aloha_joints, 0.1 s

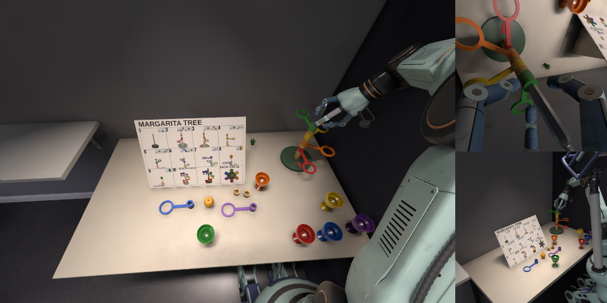R joints 33 22 79 35 76 -109, 499 -178 258, 20 43 -88, 37 80 47, 47, tips 0 -27 147, 30 17 147, -30 17 146. Torso joints 162. Base. Camera 56 205 666, 62 -4 -79, -6 -100 0
[0.577, 0.384, 1.384, 0.610, 1.335, -1.899, 0.33, 0.000, -0.027, 0.147, 0.030, 0.017, 0.147, -0.030, 0.017, 0.146, 0.162, 0.000, 0.000, 0.000]

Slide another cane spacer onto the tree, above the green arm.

[0.584, 0.363, 1.316, 0.600, 1.413, -1.853, 0.33, 0.000, -0.027, 0.147, 0.030, 0.018, 0.147, -0.029, 0.017, 0.146, 0.162, 0.000, 0.000, 0.000]
